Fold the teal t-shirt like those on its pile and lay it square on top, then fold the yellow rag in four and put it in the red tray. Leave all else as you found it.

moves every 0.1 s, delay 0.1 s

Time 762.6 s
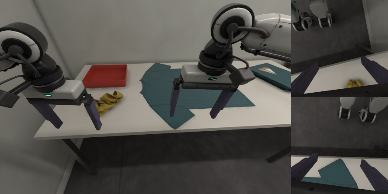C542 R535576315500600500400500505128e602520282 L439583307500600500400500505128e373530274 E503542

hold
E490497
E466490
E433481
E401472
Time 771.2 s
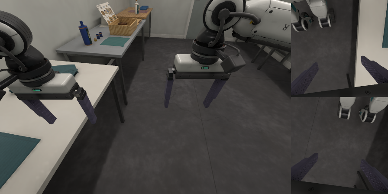C545 R531575317500600500400500500128e599519288 L435582305500600500400500499128e371529267 E500545

B502500503
B499500513
B499500525
R499500500 L499500500 B500500537
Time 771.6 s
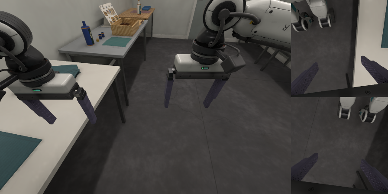C545 R531575317500600500400500500128e599519288 L435581305500600500400500499128e371529268 E500545

B501500547
R499500500 L499500499 B501500556
B501500563
R499500500 B500500569
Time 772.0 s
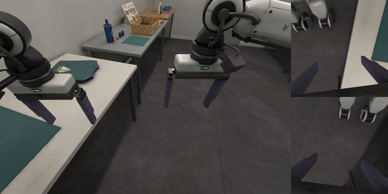C545 R531575317500600500400500500128e599519288 L435581305500600500400500499128e371529267 E500545

B500500574
B500500576
B500500576
B500500575
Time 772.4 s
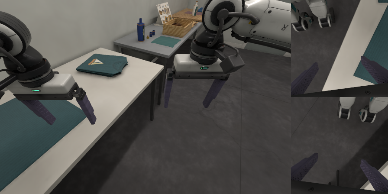C545 R530575317500600500400500500128e599519288 L435581305500600500400500499128e371529267 E500545

B500500572
B500500566
B500500559
B500500550
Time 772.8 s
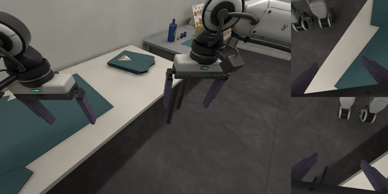C545 R531575317500600500400500500128e599519289 L435581305500600500400500499128e371529267 E500545

B500500540
R501500500 B500500529
B500500518
L501500501
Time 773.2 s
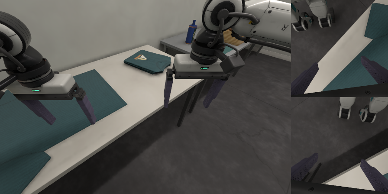C545 R531575317500600500400500500128e599519288 L435581305500600500400500499128e371529267 E500545

R501500500
hold
hold
hold
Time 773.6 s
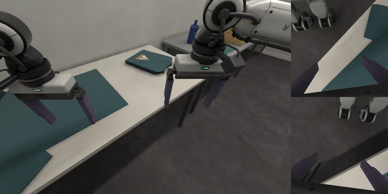C545 R531575317500600500400500500128e599519288 L435581305500600500400500499128e371529268 E500545

B500500501
B500500507
B500500519
B500500532
B500500544
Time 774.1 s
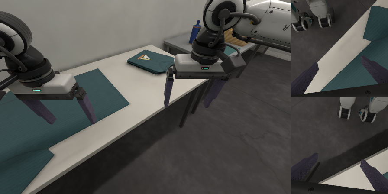C545 R531575317500600500400500500128e598519290 L435581305500600500400500499128e370529266 E500545

R499500500 L499500499 B500500554
B500500562
R499500500 B500500569
L499500500 B500500573
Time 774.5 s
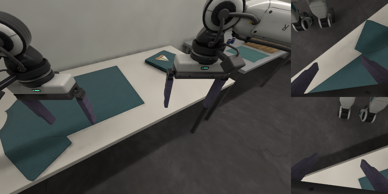C545 R531575317500600500400500500128e597519291 L435581305500600500400500499128e369529264 E500545

B500500575
B500500575
B500500573
B500500569
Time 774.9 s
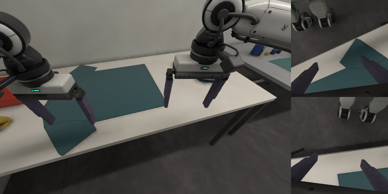C545 R531575317500600500400500500128e597519291 L434581305500600500400500499128e369529264 E500545

B500500562
B500500553
L501500500 B500500543
B500500532
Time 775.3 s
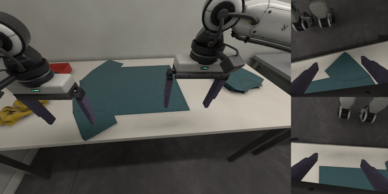C545 R531575317500600500400500500128e598519290 L434581305500600500400500499128e370529266 E500545

R501500500 B500500519
L501500501 B500500507
hold
R501500500
